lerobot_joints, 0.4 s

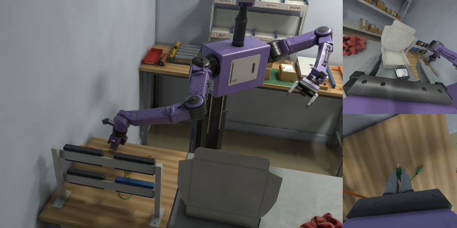R joints 78 31 -69 94 -101 69 -4, 72 -732 102, -23 -19 -95, -63 78 0, 12. L joints 138 61 38 129 30 -18 96, 461 53 397, 31 -92 -25, -87 -38 32, 94. Torso joints 833. Base. Camera 1415 -1247 1222, -72 45 -53, 51 86 4
{"right_j1.pos": 77.7, "right_j2.pos": 30.9, "right_j3.pos": -68.5, "right_j4.pos": 93.6, "right_j5.pos": -101.4, "right_j6.pos": 69.0, "right_j7.pos": -4.3, "right_grip.pos": 13, "left_j1.pos": 138.3, "left_j2.pos": 61.1, "left_j3.pos": 38.3, "left_j4.pos": 128.8, "left_j5.pos": 29.9, "left_j6.pos": -17.9, "left_j7.pos": 96.4, "left_grip.pos": 100, "t1.pos": 833.1, "forward.pos": 0.0, "left.pos": 0.0, "turn_left.pos": 0.0}

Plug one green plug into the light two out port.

{"right_j1.pos": 85.1, "right_j2.pos": 27.9, "right_j3.pos": -72.4, "right_j4.pos": 99.3, "right_j5.pos": -98.4, "right_j6.pos": 68.5, "right_j7.pos": -29.2, "right_grip.pos": 0, "left_j1.pos": 138.3, "left_j2.pos": 61.1, "left_j3.pos": 38.3, "left_j4.pos": 128.8, "left_j5.pos": 29.9, "left_j6.pos": -17.9, "left_j7.pos": 96.4, "left_grip.pos": 100, "t1.pos": 833.1, "forward.pos": 0.0, "left.pos": 0.0, "turn_left.pos": 0.0}
